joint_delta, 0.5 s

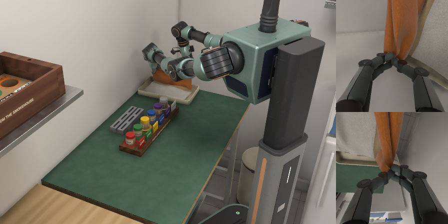R joints 62 -14 30 -18 -105 59, 634 -147 121, -17 -23 -96, 67 -74 6, 0, tips 0 -4 142, 12 6 146, -12 4 144. L joints 56 -13 31 25 -52 -54, 771 -17 116, 49 -52 -70, -40 58 -71, 0, tips 0 7 142, 12 -4 145, -12 -6 144. Torso joints 751. Base. Camera -840 1192 1106, 66 -53 -54, -62 -79 2

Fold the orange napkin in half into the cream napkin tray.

R498500498530493538500t500515491i500485493m500489494 L496502501496500497500t500485492i500514493m500512494 B500500500
